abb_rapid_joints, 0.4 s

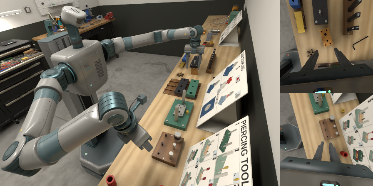R joints 81 55 -56 94 -85 99 -24, 642 -339 129, 15 31 -94, 90 -44 0, 23. L joints 88 53 -74 81 -96 104 121, 670 445 68, 2 2 -100, 100 6 3, 70. Torso joints 595. Base. Camera 815 -636 629, -41 70 -59, 89 44 -10
T_ROB_R: MoveAbsJ [81.1,54.7,-56.1,94.1,-84.6,98.8,-24.3], vmax, fine, tool0;
T_ROB_R: g_MoveTo 23.4;
T_ROB_L: MoveAbsJ [88.1,52.7,-73.6,80.9,-95.6,103.7,120.6], vmax, fine, tool0;
T_ROB_L: g_MoveTo 70.3;
Set_torso [595.3];
Set_base [0.0,0.0,0.0];

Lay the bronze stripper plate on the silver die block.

T_ROB_L: MoveAbsJ [86.3,52.7,-73.6,73.1,-96.0,101.9,120.7], vmax, fine, tool0;
Set_base [-0.1,0.1,0.0];
